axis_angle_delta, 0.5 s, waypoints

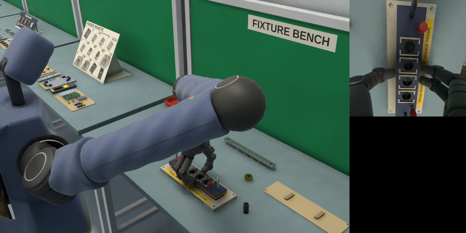R 560 -197 36, -3 -2 -100, -99 -12 3, 52, tips 0 -38 163, 15 37 165, -15 37 165. Base. Camera -37 -1177 927, 41 77 -49, 87 -50 -5

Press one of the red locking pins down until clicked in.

position: -0.1 -0.2 6.9; rotation: 0.02 -0.04 1.00 1.7; gripper: 5.3; thumb: 0.0 0.0 0.1; index: 0.0 0.0 0.0; middle: 0.0 0.0 0.0
base: 0.0 0.0 0.0
